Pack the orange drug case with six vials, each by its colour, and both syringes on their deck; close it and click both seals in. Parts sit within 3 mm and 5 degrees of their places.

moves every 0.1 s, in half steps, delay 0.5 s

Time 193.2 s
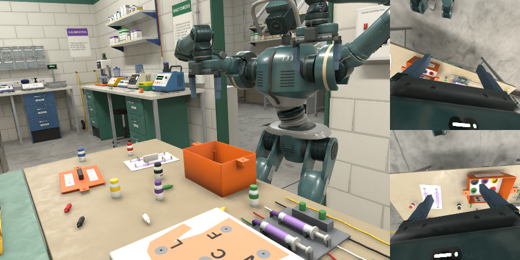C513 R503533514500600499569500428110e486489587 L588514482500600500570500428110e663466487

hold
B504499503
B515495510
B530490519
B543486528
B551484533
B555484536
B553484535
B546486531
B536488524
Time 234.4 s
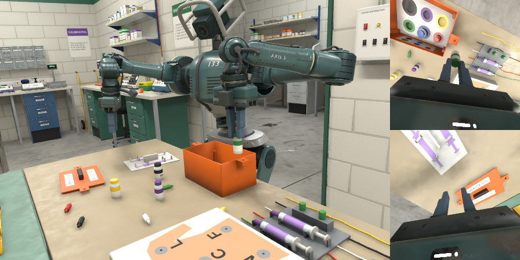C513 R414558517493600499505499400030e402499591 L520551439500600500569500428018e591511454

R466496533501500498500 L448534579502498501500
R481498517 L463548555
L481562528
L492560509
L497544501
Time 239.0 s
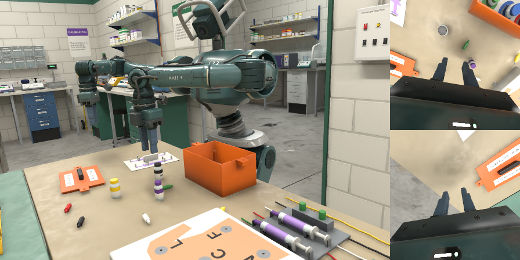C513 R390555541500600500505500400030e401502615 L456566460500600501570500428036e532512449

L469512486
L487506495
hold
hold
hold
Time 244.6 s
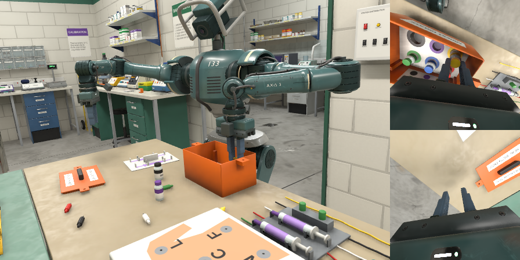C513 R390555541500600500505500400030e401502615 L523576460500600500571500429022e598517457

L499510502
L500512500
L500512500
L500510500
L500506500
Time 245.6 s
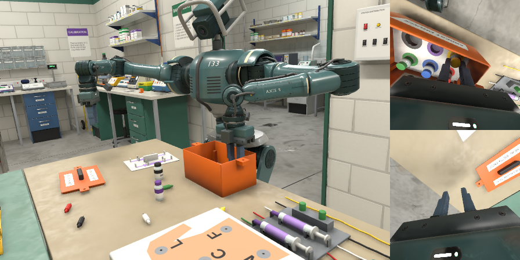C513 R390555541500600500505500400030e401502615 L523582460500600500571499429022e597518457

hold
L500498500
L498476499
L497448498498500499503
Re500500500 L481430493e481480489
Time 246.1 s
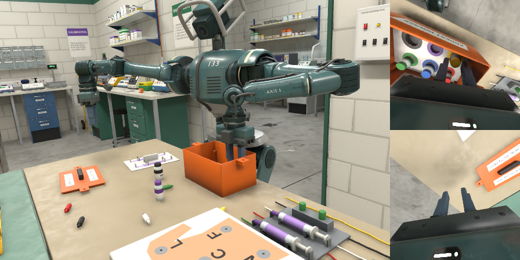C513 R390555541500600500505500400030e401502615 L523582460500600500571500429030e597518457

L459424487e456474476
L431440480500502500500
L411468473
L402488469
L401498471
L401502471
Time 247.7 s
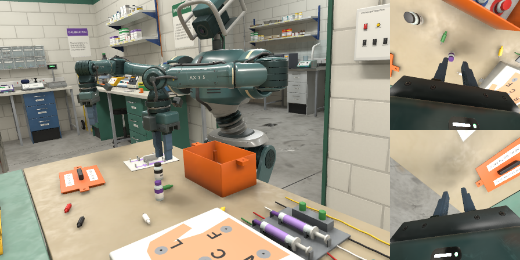C513 R390555541500600500505500400030e401502615 L468567443500600501569500428033e542513447

hold
L502522497
L501540494
L502544497
L500536500
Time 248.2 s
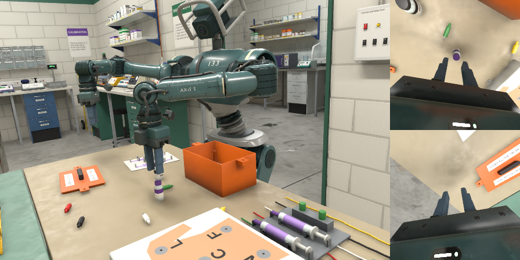C513 R390555541500600500506500400030e401502615 L465574442500600500569500428033e539515447

L500522500
hold
hold
L500500500500500500477
hold
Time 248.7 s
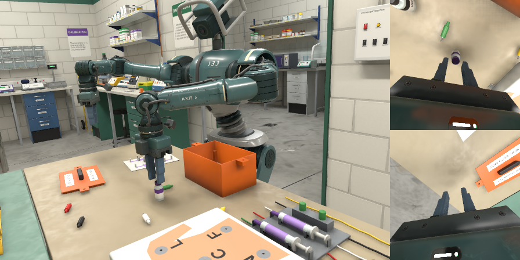C513 R390555541500600500505500400030e401502615 L465582441500600500569500428033e539520447

hold
hold
hold
hold
hold
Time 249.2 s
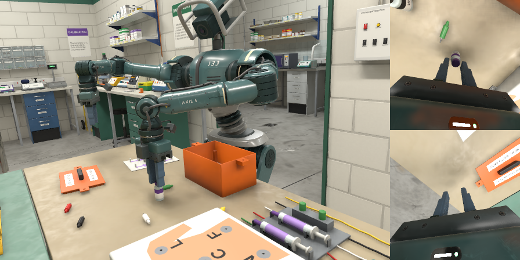C513 R390555541500600500505500400030e401502615 L465583441500600500569500428020e539520447

hold
L502470501
Re500502500 L502436501e505468499
L502412501e503458499
L505402503e509456501
L523402512e522454499
L542416523e537464496
L565442536500498500500e557476494
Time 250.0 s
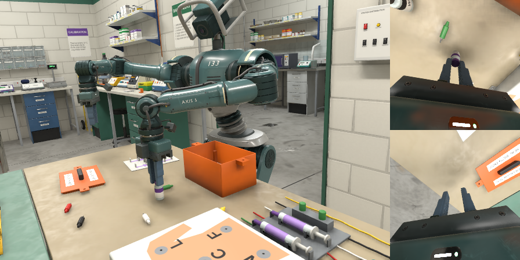C513 R390555541500600500505500400030e401502615 L465579441500600500569500428018e539517447

L581468548
L590490552
L592500553501498498500
L591506554
L591508554
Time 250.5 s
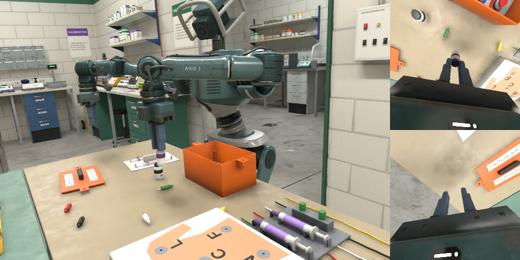C513 R390555541500600500505500400030e401502615 L471555445499600500569501428018e548507446

L591510554
L589516553501498498500
L576540545
L554564535
L528578519e531520511
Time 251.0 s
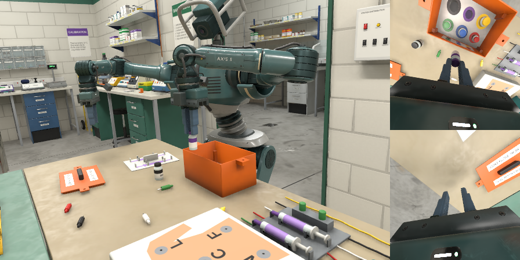C513 R390555541500600500505500400030e401502615 L495552460499600500570500429018e571508447

L509578505e514516504
L500564500
L497548501
L497524501
L500506500
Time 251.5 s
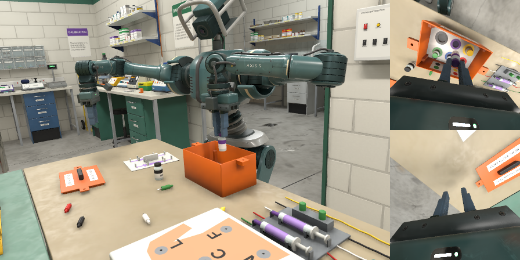C513 R390555541500600500505500400030e401502615 L515563471500600500571500429018e587514452

hold
hold
L500500500502500501500
hold
L498502499504500500500
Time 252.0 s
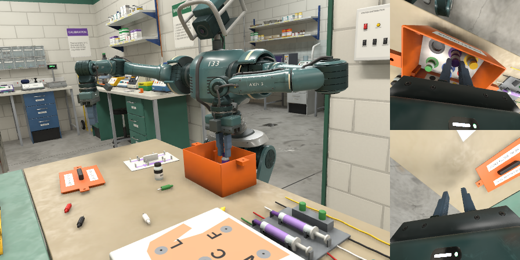C513 R390555541500600500505500400030e401502615 L515576472500600500571500429018e586516451

L497506501505500499500
L499510502505500499500
L499512502
L500512500
L500512500
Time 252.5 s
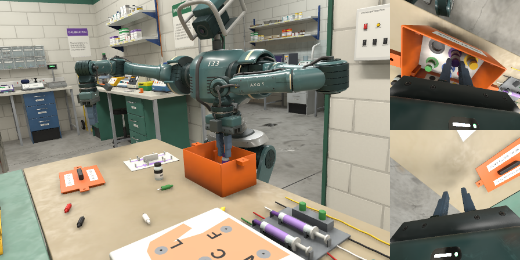C513 R390555541500600500505500400030e401502615 L515576472500600500571500429018e587516452

L499514502
L499510502
L499510502
L499512502
L499510502
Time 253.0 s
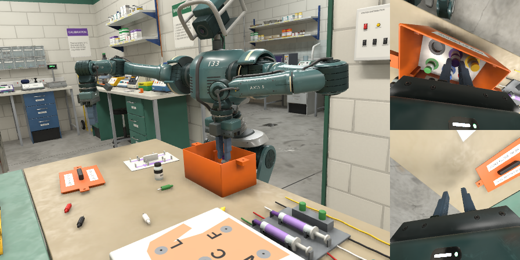C513 R390555541500600500505500400030e401502615 L515579472500600504571502429018e587517452

hold
hold
L499500502502500501510
L499500502502500501509
hold
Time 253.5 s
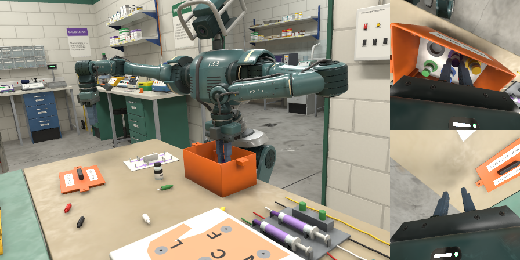C513 R390555541500600500505500400030e401502615 L515582472501600503571502429018e586518451

L501500498500500500500
L501496498
L500472500
L496446500500500500509
L480430502
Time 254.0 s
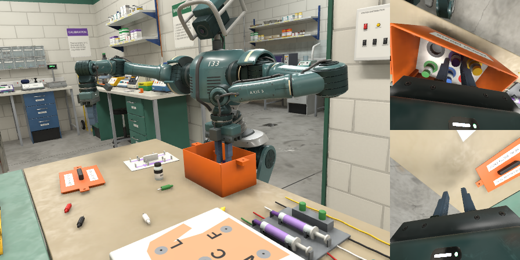C513 R390555541500600500505500400030e401502615 L515582472500600504571502429027e586518451

L459428506498500499500
L434444509e419472475
L414470512498502499500e400472476
L403488514497502501500e393486480
L402498516e392494489
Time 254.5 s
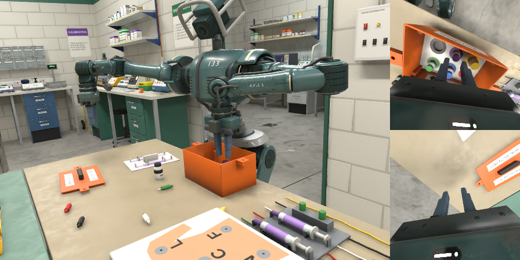C513 R390555541500600500505500400030e401502615 L514574472500600504571503429033e587517451

L403502514499500502500e399494498
L403502514e401492506
L403500514497502501500
L406506514496502502500
L421524511
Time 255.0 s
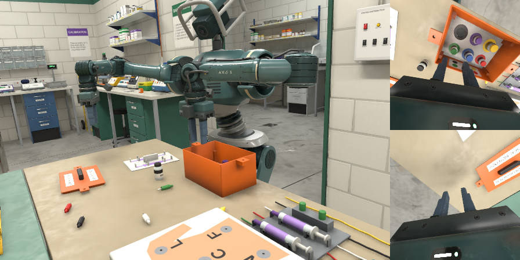C513 R389555541500600500505500400030e401502615 L490564475501600502570501429036e558511445

L438542510
L462546505
L485538502
L496522500
L501508498
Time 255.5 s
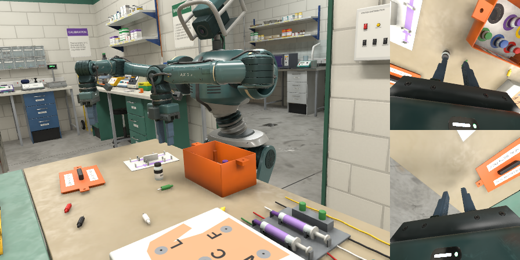C513 R389555541500600500505500400030e401502615 L465566479500600500569500428036e533510449

hold
hold
L498520499
L495540497
L495544497
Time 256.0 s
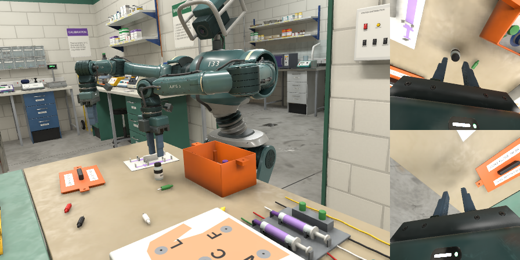C513 R390555541500600500505500400030e401502615 L460574480500600500569500428036e528514450

L498536499
L500520500
hold
hold
L500500500500500500477
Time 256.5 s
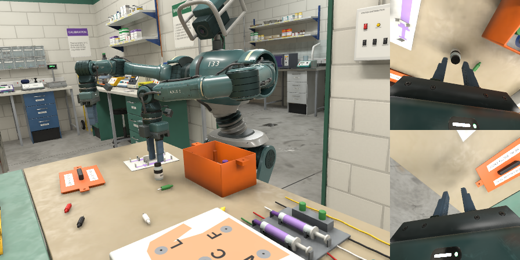C513 R390555541500600500505500400030e401502615 L459580479500600500569500428036e528517450

hold
hold
hold
hold
hold
hold
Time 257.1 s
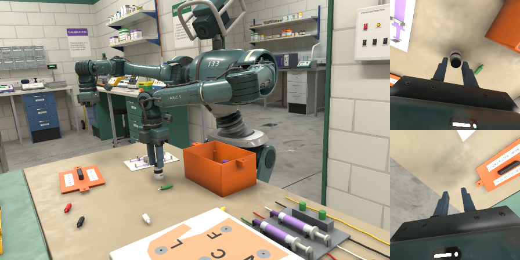C513 R390555541500600500505500400030e401502615 L459583479500600500569500428025e528519451

hold
L502470501
Re500500500 L503438499e504462498
L503412499
L507402500
L527404502
L551416505498500499500
L576444506
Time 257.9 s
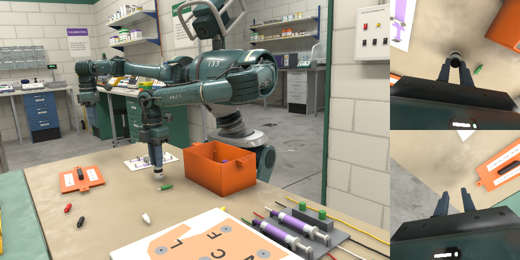C513 R390555541500600500505500400030e401502615 L459579479500600500569500428022e528516450

L595472508
L604492509501498498500e591494484
L606502510
L605510511501498498500
L603518510
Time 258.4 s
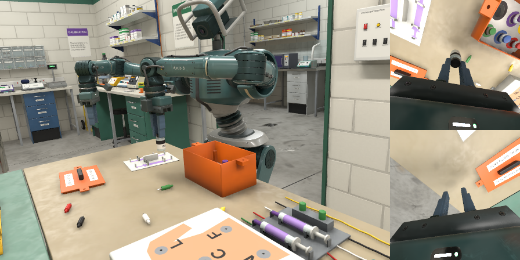C513 R389555541500600500505500400030e401502615 L465556479499600500569500428022e533506449

L588542508
L566564507
L535576504
L511578502
L499566502
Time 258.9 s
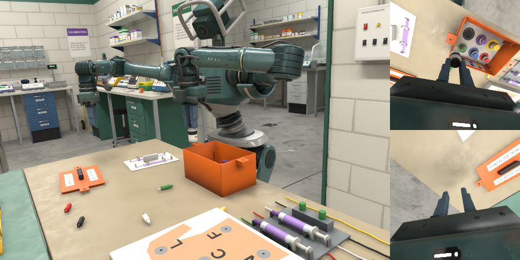C513 R390555541500600500505500400030e401502615 L492553482499600500570500429022e558506446

L497548501
L500524500
L500506500e504496498
hold
hold
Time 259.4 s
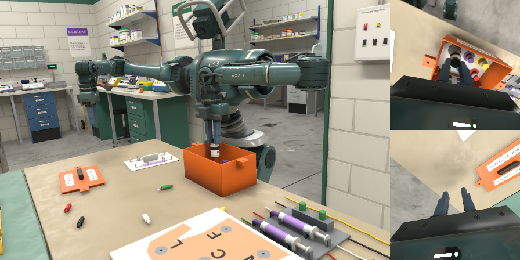C513 R390555541500600500505500400030e401502615 L507572484500600500570500429022e572516447

hold
L498504499
L499508497
L499512497
L498512499502498501500
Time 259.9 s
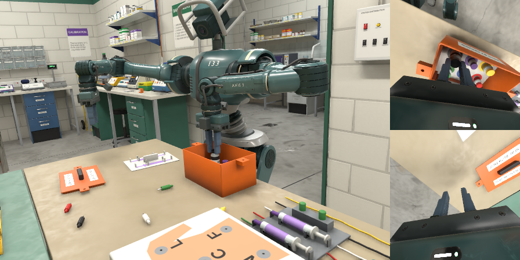C513 R390555541500600500505500400030e401502615 L507576484500600500570500429022e572516447

L497510501
L500510500500500500500
L500512500
L500512500
L500510500
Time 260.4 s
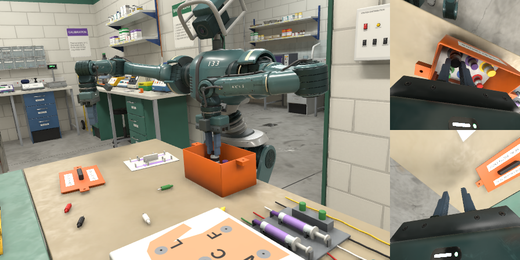C513 R390555541500600500505500400030e401502615 L507578483500600500570500429022e572517447

L500508500
hold
hold
hold
L500500500500500500510
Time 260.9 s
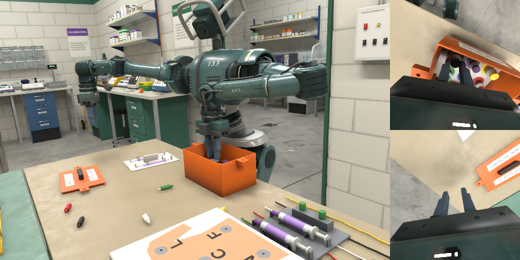C513 R390555541500600500505500400030e401502615 L507581483500600500571500429022e571519447

L500500500500500500509
hold
hold
L500482500
L502452497
L509430482500492500500
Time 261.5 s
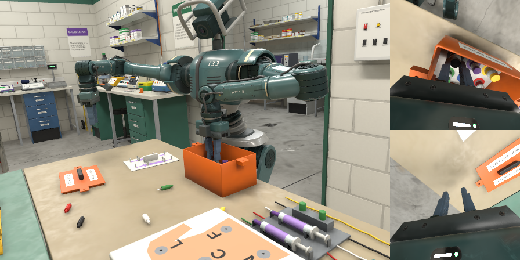C513 R390555541500600500505500400030e401502615 L507582483500600500571500429028e571519447

L517422459500482500503
L525438438500472500500
L533466422500466500500
L535488414500464500500
L536498412500462500500
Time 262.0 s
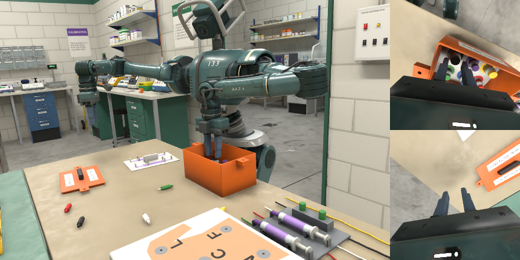C513 R390555541500600500505500400030e401502615 L507575483500600500571500430031e574516447

L535502414500462500500
L534502411498462499500
L534502411498462499500
L533502413500462500500
L536502412500462500500
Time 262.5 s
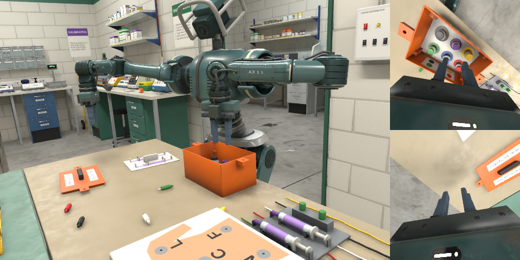C513 R390555541500600500505500400030e401502615 L515564463499600500588501453034e591514453

L536502412500462500500
L535502414498462499500
L533502413498462499500
L533500413500462500500
Re500502500 L534500411500462500500e486494492
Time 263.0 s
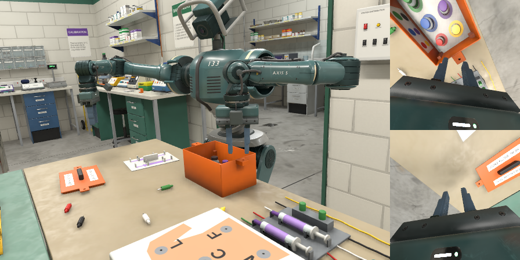C513 R390555541500600500505500400030e401502615 L525564439500600501599501488034e598515457

L534504411498462499500e481494489
L534510411497464501500e476498486
L531530421500466500500e473500486
L524556433500472500500
L515566455498482499500
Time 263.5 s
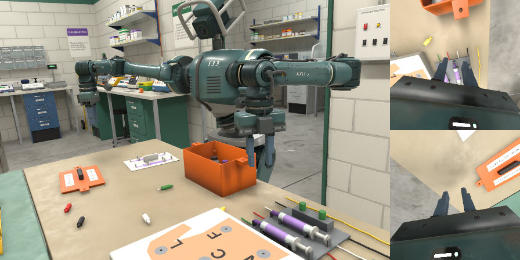C513 R390555541500600500505500400030e401502615 L535565418500600501598500520034e597516457

L506560478497490501500
L500540493
L500516500
hold
hold
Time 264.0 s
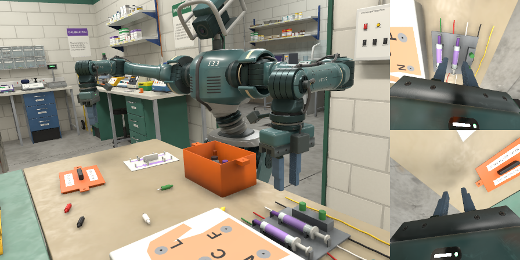C513 R390555541500600500505500400030e401502615 L544572396500600501586500551034e591515453

hold
L507516500500498500500
L515532502500494500500
L515540502500494500500
L508540502500496500500
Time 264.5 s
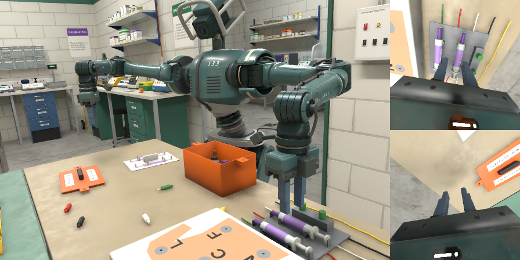C513 R390555541500600500505500400030e401502615 L545580393500600500584500555034e589518453

L502534501
L500528500
L500516500
hold
L500500500
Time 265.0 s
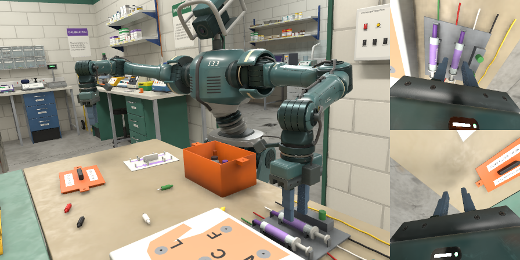C513 R390555541500600500505500400030e401502615 L548586393500600500582500557034e590519453

L500500500500500500481
hold
hold
hold
hold
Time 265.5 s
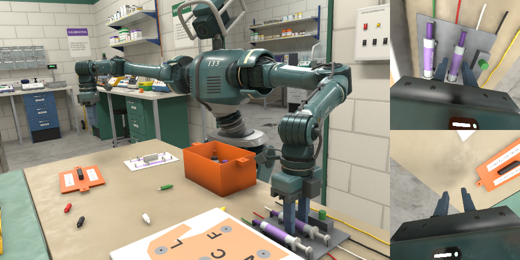C513 R390555541500600500505500400030e401502615 L548592393500600500582500558034e590520453

hold
L500468500
L500434500
L498410503500502500500
L493404512501504498500
L480410530501512498500
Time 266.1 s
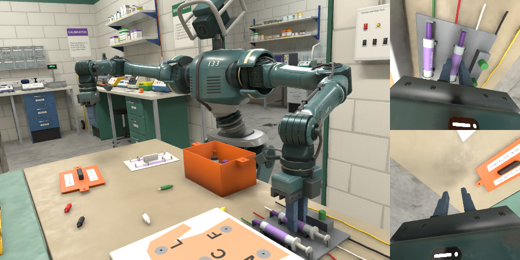C513 R390555541500600500505500400030e401502615 L548592393500600500582500558018e590520453

L462426552500520500500
L447454569500526500500
L439480578501530498500e501492503
L437496581501532498500e497494501
L435500585502534501500e493498496
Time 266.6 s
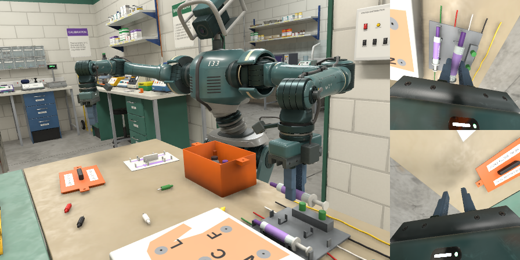C513 R390555541500600500505500400030e401502615 L546572395500600500583500556018e592517454

L435502585502534501500e484498492
L435502585500532500500e478494489
L434502584500532500500
L436502583502532501500
L436502583502532501500
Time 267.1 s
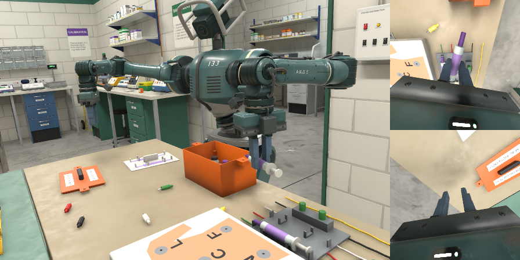C513 R390555541500600500505500400030e401502615 L529563417500600500596500528018e593515455

L435500582502534501500
L435500582500534500500
L436502583500532500500e431488482
L436502583500532500500
L436500583502532501500
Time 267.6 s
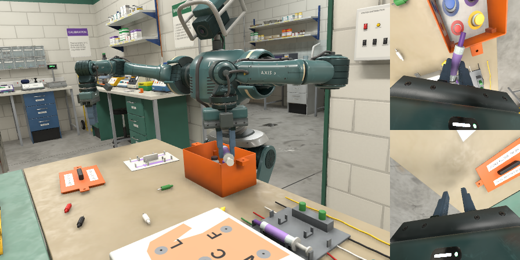C513 R390555541500600500505500400030e401502615 L511564440500600500600500498018e584514451

L435500582502532501500
L435500582500532500500
L435502582500534500500
L435502582500534500500e401492511
L435500582500532500500e401488518
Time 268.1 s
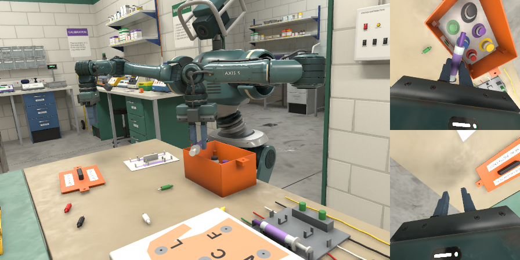C513 R390555541500600500505500400030e401502615 L494564461500600500595500470018e569512447

L435500582500532500500
L435502585502534501500
L435502585502534501500
L435504582500532500500
L436508580500532500500
